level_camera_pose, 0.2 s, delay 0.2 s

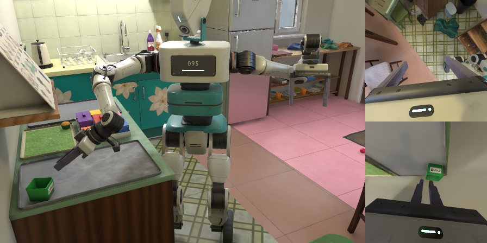R -449 562 961, -79 61 -3, 4 0 -100, 19. L 528 454 1256, -3 97 -26, -99 0 12, 128. Base. Camera 675, -1 39 92, 100 2 0
R388641490421561497504500400019 L632613564497597474401500512128 B500500500

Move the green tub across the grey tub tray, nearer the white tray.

R386641490421562497503500400019
